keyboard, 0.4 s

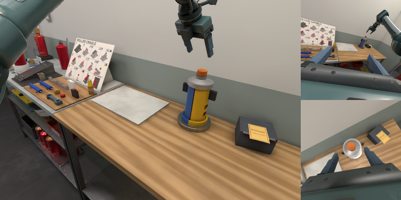R 178 127 609, 42 85 32, 61 0 -79, 80. L -726 135 512, 89 7 45, 46 -9 -88, 110. Base. Camera 461, 1 48 88, 100 -2 0

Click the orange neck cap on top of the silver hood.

R> a13 r34 s10
